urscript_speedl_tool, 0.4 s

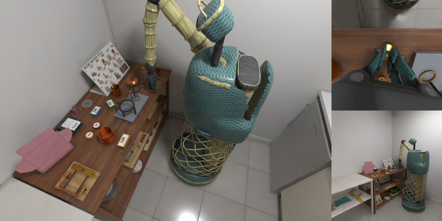R -127 1046 1087, 1 100 0, -61 0 -80, 14. Base. Camera 1091, -1 78 62, 100 1 0

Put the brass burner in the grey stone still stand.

speedl(in_tool([0.001, 0.000, -0.037, 0.00, 0.00, 0.04]), a=5)
rq_move(254)
set_base([0.000, 0.000, 0.000])
